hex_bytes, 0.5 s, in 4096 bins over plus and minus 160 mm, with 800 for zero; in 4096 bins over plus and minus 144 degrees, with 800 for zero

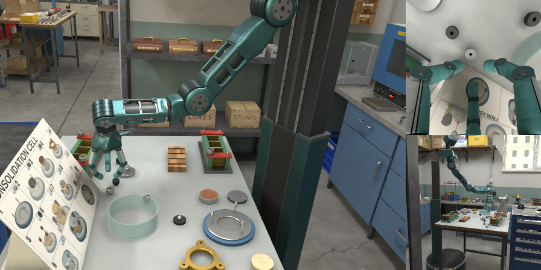R -263 609 979, 0 100 -1, 24 -1 -97, 37, tips 0 -27 152, 23 13 152, -23 13 152. Base. Camera 1538, 3 42 91, 100 -7 0

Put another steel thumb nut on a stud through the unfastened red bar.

8217B897B80A7FE737BF8800800800800800800800800800800800800
